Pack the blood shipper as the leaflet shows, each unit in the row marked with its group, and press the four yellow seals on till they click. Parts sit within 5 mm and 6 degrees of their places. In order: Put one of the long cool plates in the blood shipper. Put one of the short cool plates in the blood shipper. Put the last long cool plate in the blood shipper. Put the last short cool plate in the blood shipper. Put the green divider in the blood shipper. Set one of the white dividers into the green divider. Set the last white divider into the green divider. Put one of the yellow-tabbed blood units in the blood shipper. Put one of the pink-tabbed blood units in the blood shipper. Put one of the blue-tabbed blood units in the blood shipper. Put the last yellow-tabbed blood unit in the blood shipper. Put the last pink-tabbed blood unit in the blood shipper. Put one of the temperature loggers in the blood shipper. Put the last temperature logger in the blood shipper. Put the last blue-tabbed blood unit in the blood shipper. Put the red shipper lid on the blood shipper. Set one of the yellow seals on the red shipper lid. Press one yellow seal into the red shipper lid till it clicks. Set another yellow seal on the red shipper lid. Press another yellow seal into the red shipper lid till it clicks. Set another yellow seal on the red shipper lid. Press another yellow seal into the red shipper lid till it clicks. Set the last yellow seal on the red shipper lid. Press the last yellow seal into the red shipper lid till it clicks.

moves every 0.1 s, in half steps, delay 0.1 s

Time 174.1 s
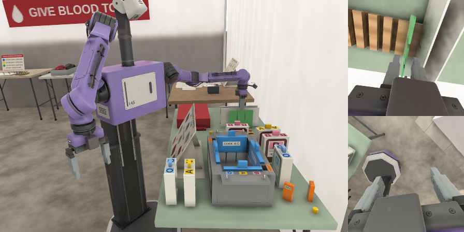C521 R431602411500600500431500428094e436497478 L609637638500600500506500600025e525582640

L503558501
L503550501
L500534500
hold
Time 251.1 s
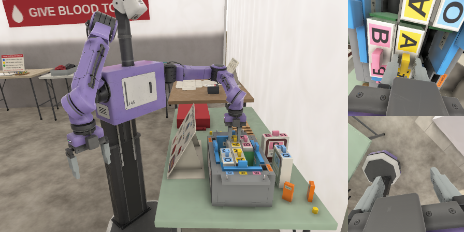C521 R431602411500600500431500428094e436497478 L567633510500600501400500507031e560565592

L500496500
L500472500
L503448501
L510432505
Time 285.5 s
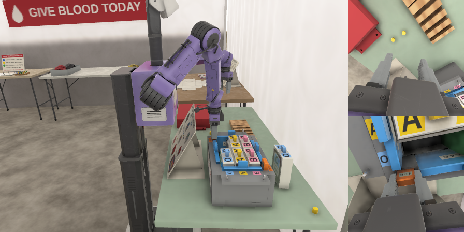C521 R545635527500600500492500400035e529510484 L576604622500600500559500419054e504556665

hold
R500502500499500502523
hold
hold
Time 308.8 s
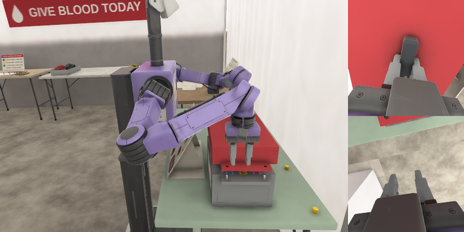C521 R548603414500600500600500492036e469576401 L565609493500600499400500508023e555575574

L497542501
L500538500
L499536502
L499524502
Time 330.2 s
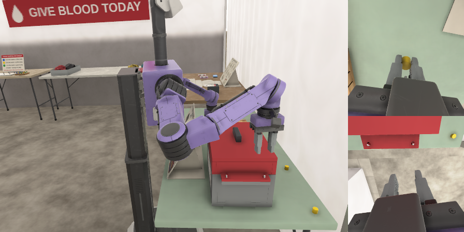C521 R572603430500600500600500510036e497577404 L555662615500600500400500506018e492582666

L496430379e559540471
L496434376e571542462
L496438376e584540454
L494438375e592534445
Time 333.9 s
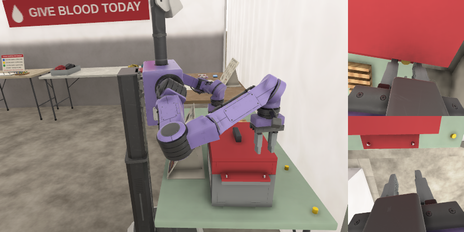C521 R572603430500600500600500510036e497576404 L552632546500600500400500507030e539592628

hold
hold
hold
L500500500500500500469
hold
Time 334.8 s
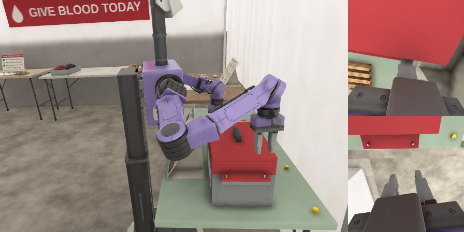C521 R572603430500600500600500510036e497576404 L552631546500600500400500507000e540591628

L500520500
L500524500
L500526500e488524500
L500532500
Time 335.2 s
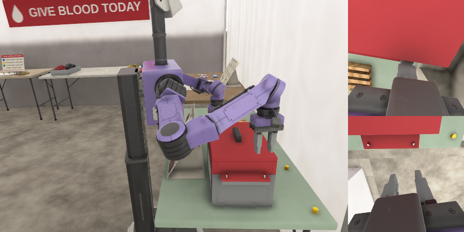C521 R572603430500600500600500510036e497576404 L552632546501600500400501507000e539592628

L500534500
hold
L500526500
L500514500
L500508500
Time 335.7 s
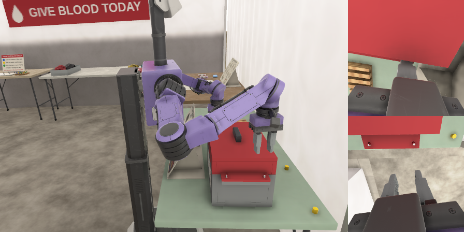C521 R572603430500600500600500510036e497577404 L552632546501600500400501507000e539593628

L500506500
hold
hold
hold
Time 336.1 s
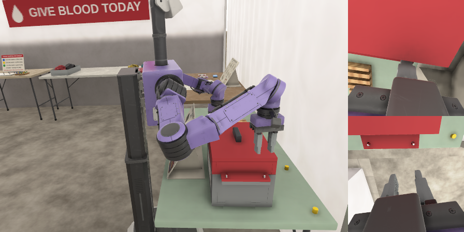C521 R572603430500600500600500510036e497577404 L552632546500600500400500507000e539592628

hold
R518518502502506501506 L501486510
R537538505504512500500 L504466524500500500540e499478521
R560560510506518502500 L508450555500500500540e488466549
R572574513507524500500e543446496 L511448583500500500533e471464572
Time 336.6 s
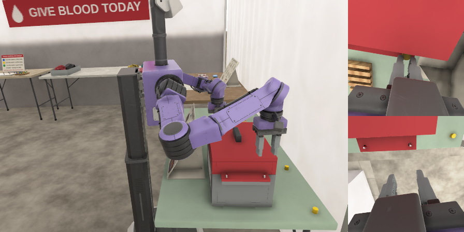C521 R577609430499600502600501504042e500575404 L552628550500600500400500507040e539589631

R583584515508528498500 L514454608e451464592
R589590514507528497500 L514458620e436470592
R592590511508528495500 L515464626
R593592510508530495500 L515468628
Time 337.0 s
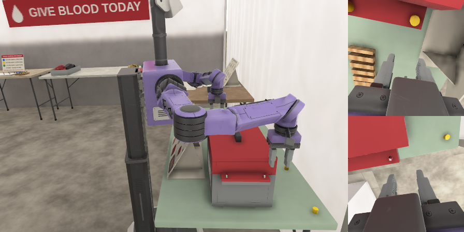C521 R590622433499600506599502490042e508563404 L554621566501600500400501507045e533584643

R593592510509530494500 L517470629e411468581
R595592511509530494500 L514470630e407468571
R596592514509530494500 L514470630e406468561
R595592515509530494500 L514470630e405456556
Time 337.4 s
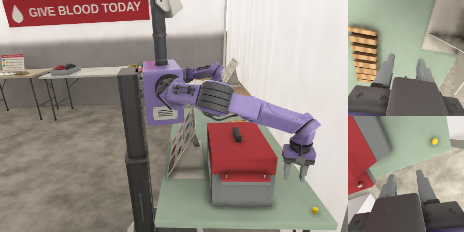C521 R607639434503599511596501470042e532548414 L558615591500600500400501507045e513578660

R595594515509530494500 L517470629e412446546
R592594516509530494500 L515470628
R587596515509530494500 L515470628
R580592513509528494500 L517470627
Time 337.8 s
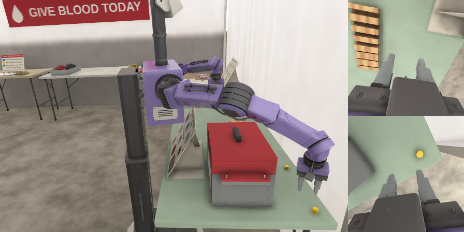C521 R621653436506599515590501456042e544553423 L560610611500600500400500507045e502571666

R562582511506522494500 L516470624
R542568508503516495500 L515472618
R523544505 L511476602
L508482581
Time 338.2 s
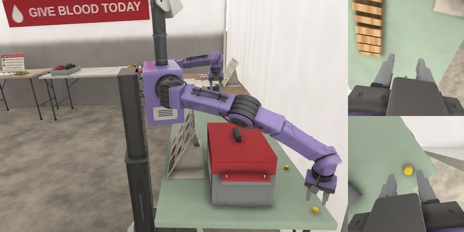C521 R631667438510598517584501445042e554567434 L563605632500600500400500507045e490565669

R503508499501502498500 L504488550
hold
R500502500
hold
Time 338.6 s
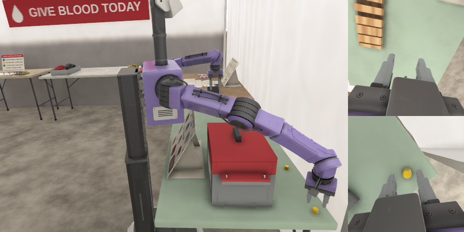C521 R632668438512598517583500444042e555570436 L564603640500600500400500507045e487563670

hold
R500522500
R500542500
R500554500
R500548500
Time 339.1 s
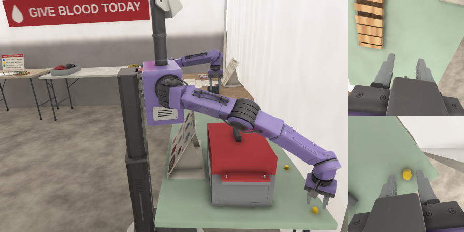C521 R632673438512598517583500444042e556575439 L564603640500600500400500507045e487563670

R500532500
R502516501
hold
hold
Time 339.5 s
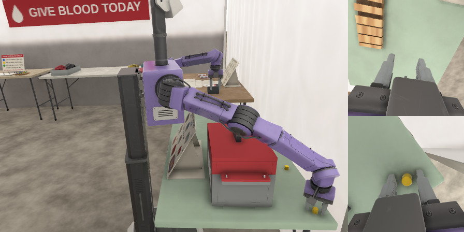C521 R632678438512598518583500444042e556579441 L564603640500600500400500507045e487563670

hold
R500500500500500500460
R500500500500500500460
R500502500500500500463
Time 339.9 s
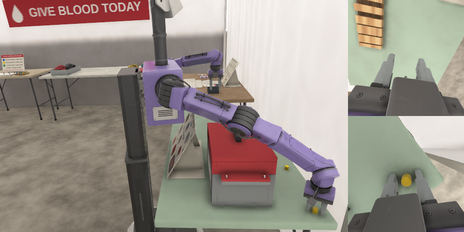C521 R632678438512598517583500444022e556579441 L564603640500600500400500507045e487563670

hold
hold
hold
R500490500
R500474500
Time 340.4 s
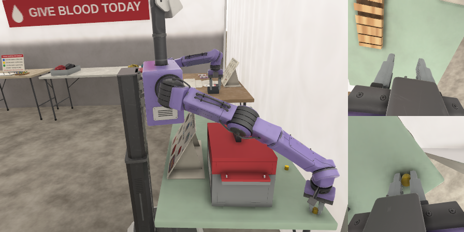C521 R632678438512598517583500444019e556579441 L564603640500600500400500507045e487563670

R500446500
R498422499
R498396499
R498380499
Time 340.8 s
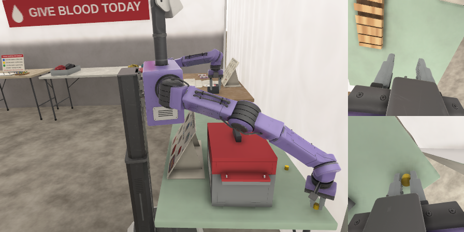C521 R632671438512598517583500444019e556572437 L564603640500600500400500507045e487563670

R498372499e472416458
R494374501e470426462
R480386502500494500500e459432457
R461398501500486500500e446438451
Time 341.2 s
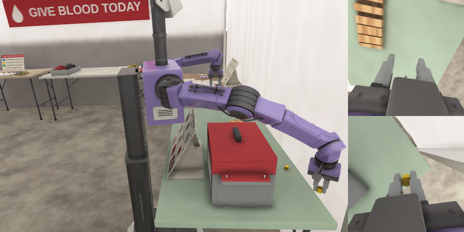C521 R632650438512598517583500444019e551557430 L564603640500600500400500507045e487562670

R433408500500478500500
R411414502501472503500
R392422502501470503500
R382428506501468503500
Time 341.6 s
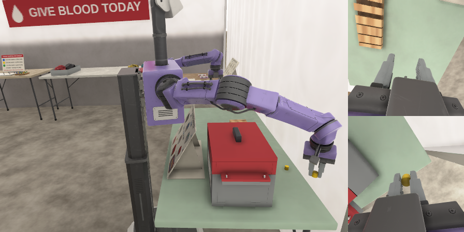C521 R623633438511598518588499453019e540547420 L564603640500600500400500507045e487563670

R375436506501466503500e378534427
R374440508501466503500 L500500500
R375450506501468503500
R380460506499468502500
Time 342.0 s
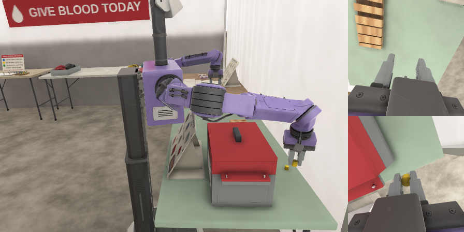C521 R600620439507598521596499473019e513556405 L564603640500600500400500507045e487563670

R392478505499472502500
R411496502499476502500
R436528500498484503500
R461556499498488503500
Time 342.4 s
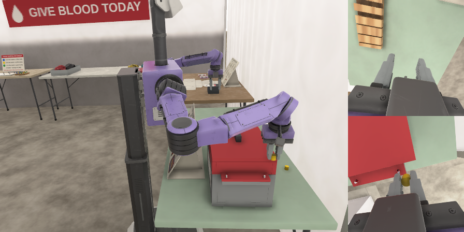C521 R583616441504598521599499487019e502574404 L564603640500600500400500507045e487563670

R481574497
R494572498
R498550499
hold
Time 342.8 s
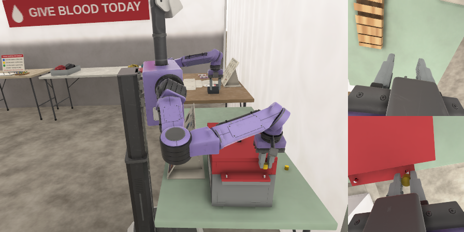C521 R579627440501598521600500493019e498581405 L564603640500600500400500507045e487563670

hold
hold
R500500500
R500502500
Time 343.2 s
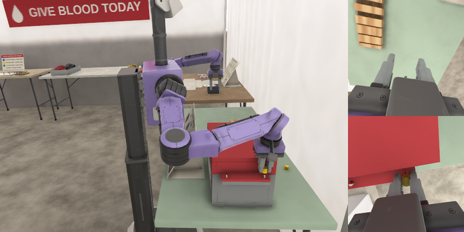C521 R578630441502598521600500492019e497582405 L564603640500600500400500507045e487563670

R502512501502500501500
R502520501
R502524501
R502522501
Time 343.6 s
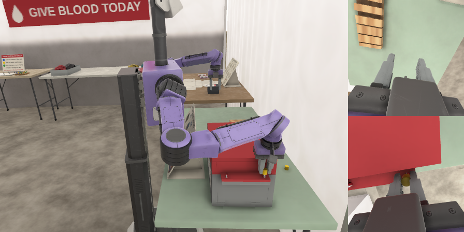C521 R579632441501598521600501493019e498582405 L564603640500600500400500507045e487563670

R502520501
R500518500
hold
hold
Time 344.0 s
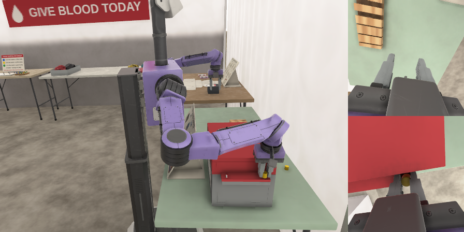C521 R579635441501598521600500493019e498582405 L564603640500600500400500507045e487563670

hold
hold
R499504502502500501512
hold
hold
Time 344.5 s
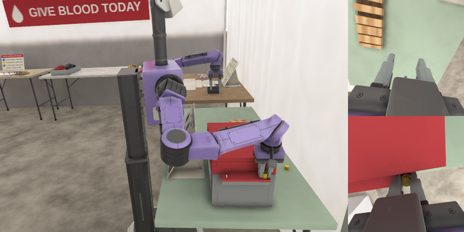C521 R579636441501598522600501492031e498582406 L564603640500600500400500507045e487563670

hold
R500492500
R500480500
R500472500
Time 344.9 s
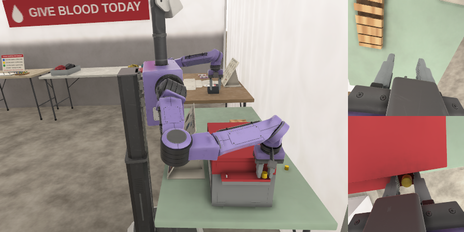C521 R579636441501598522600501492031e498582406 L564603640500600500400500507045e487563670

R501470503
R499478509
R500486512e507496500
R500496512e504500500
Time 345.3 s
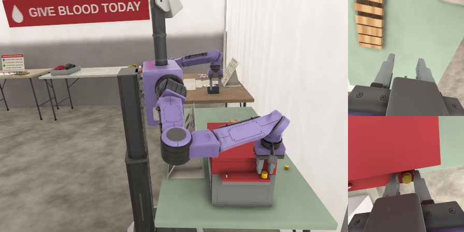C521 R579631441501598522600501492031e498581405 L564603640500600500400500507045e487563670

hold
R500500504
hold
R500500500500500500469
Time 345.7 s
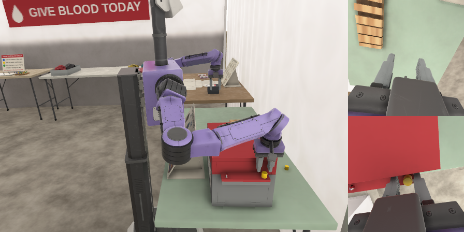C521 R579630443501598522600501492031e499581405 L564603640500600500400500507045e487563670

R500500500
hold
hold
R500504500
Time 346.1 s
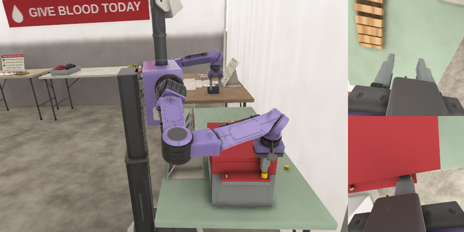C521 R579630443501598522600501492000e499581405 L564603640500600500400500507045e487563670

R500512500
R502518501
R501522503
R501528503
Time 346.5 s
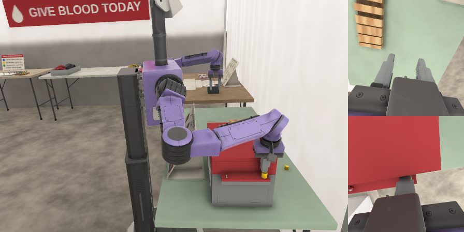C521 R579631443501598522600500492000e499580405 L564603640501600500400501507045e487562670

R499532502
R499534502
hold
R499526502
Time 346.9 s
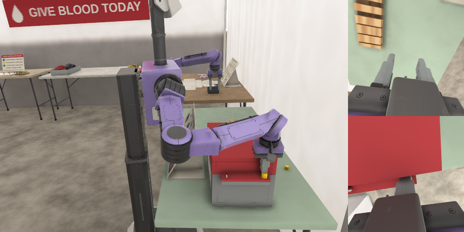C521 R579632443502598521600499492000e499580405 L563603640501600500400501507045e487562670

R500514500
R500506500
hold
hold
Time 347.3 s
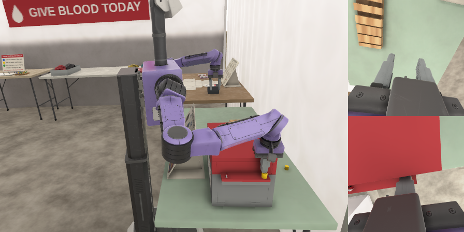C521 R579631443501598521600501492000e499580405 L564603640500600500400500507045e487563670

hold
R499506502500500500500
hold
hold
hold
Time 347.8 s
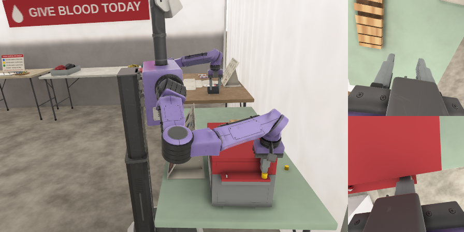C521 R579631443501598521600500493000e499580405 L564603640500600500400500507045e487563670

R499484502502500501540
R500460500502500501540e501496498
R500426500500500500540e502488497
R500406500500500500511e508480495
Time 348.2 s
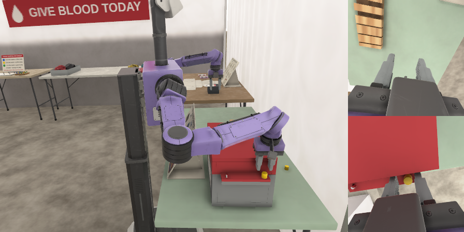C521 R579628443501598521600501493043e499579405 L564603640500600500400500507045e487563670

R502398504497500501500
R506402509493500500500
R515418521483500501500
R523436531476500501500
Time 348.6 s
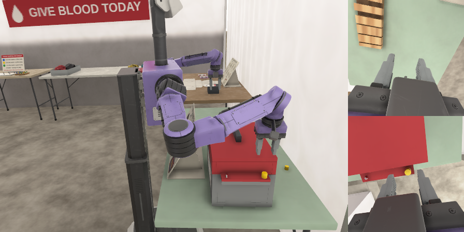C521 R579611444501598519600500492045e501574404 L564603640500600500400500507045e487563670

R527458539470500502500
R528474542473500502500
R521488530481500500500
hold
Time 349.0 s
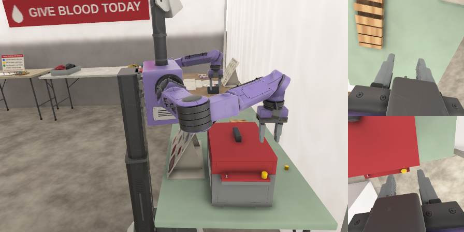C521 R584603450500600502600500492045e512556404 L564603640500600500400500507045e487563670

hold
hold
hold
B500500499
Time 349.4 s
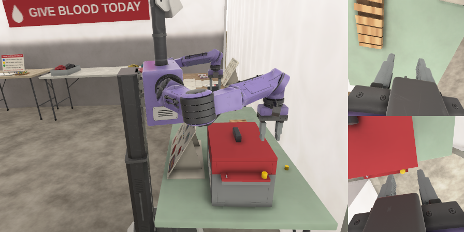C521 R585603451500600500600500492045e514552406 L564603640500600500400500507045e487563670

R499500502 B499500494
B498500483
B497500469
R498500496 L500498496 B496500456
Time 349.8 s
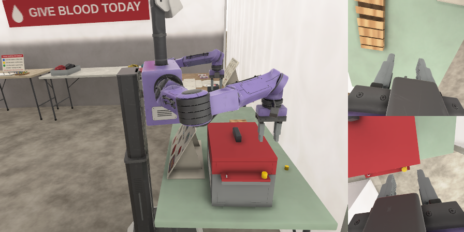C521 R580603447500600500599500488045e508552404 L568603636500600500401500512045e492562669

B495500445
R499500497 B494500437
R499500497 L501500498 B493500430
R496500498 B492501425
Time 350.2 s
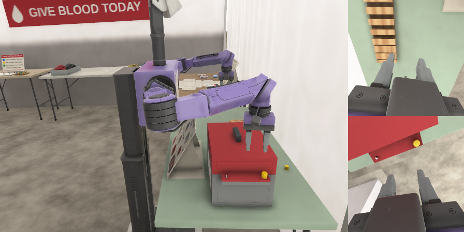C521 R560603428500600500596500471045e481552399 L582603616500600500404500529045e513563663

B492501421
B492501420
B492501422
B493501425
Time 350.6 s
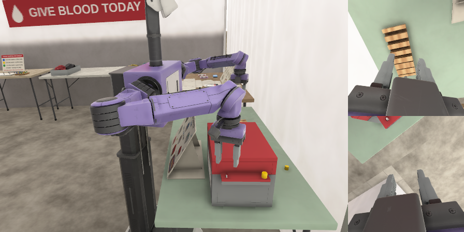C521 R533603412501600500588500452045e455553399 L593603592500600500412500548045e533563653

B493501431
B494500439
B495500448
R502500500 L500500502 B496500459
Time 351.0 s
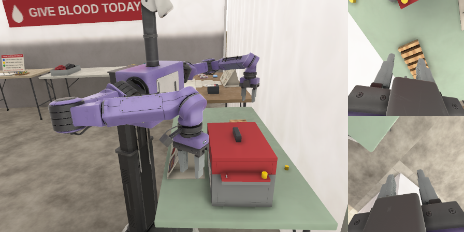C521 R503603401501600500575500434045e419553407 L600603564500600500424500565045e556563635

B497500470
R504500502 L500500504 B498500484
hold
L501500504
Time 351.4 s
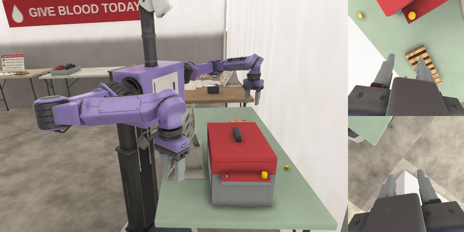C521 R494603399501600500571500430045e411553410 L600603557501600500428500570045e561563630

hold
hold
R500500500
hold
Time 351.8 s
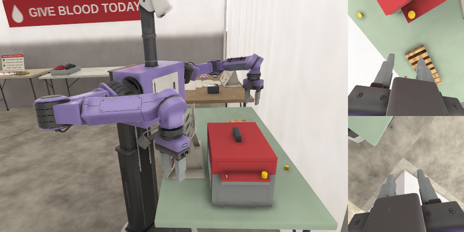C521 R495603399500600500572500430045e412552410 L600603557500600500428500570045e560562630

hold
L510518487498490502497
L522538471496478503500
L534560455496466503500
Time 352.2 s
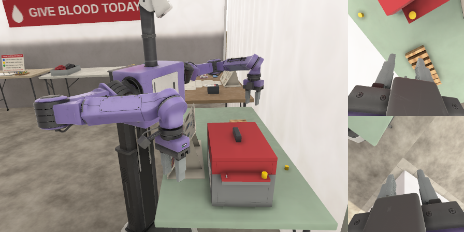C521 R495603400500600500572500430045e412552410 L601605556500600500426500568042e561563630

L543570446494460503500
L545576442494456503500
L547578441492456503500
L547578439492454503500e529544448
